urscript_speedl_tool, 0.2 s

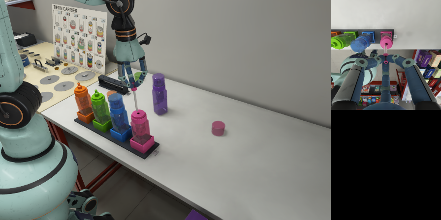R -123 378 674, 0 100 1, 41 1 -91, 5, tips 0 -10 146, 9 5 146, -10 5 146. Base. Camera 671, -3 59 81, 100 5 0

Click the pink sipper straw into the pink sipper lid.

speedl(in_tool([0.010, 0.006, 0.030, -0.06, 0.02, 0.00]), a=5)
rq_move(255)
set_thumb([0.000, 0.000, 0.000])
set_index([0.000, 0.000, 0.000])
set_middle([0.000, 0.000, 0.000])
set_base([0.000, 0.000, 0.00])
